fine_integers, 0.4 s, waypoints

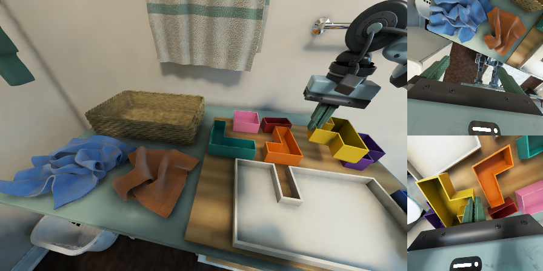R 561 -302 113, 0 0 -100, 42 91 0, 2. L 414 264 287, 0 0 -100, 0 -100 0, 110. Base. Camera 257 0 326, 78 0 -63, 0 -100 0
56058,-30173,11348,-6836,-30662,-12,228,41392,26368,28678,31411,25,10,11000,0,0,0

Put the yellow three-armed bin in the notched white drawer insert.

49505,-27668,11263,-14163,-28029,11,0,41388,26374,28676,31412,25,12,11000,-7,1,0
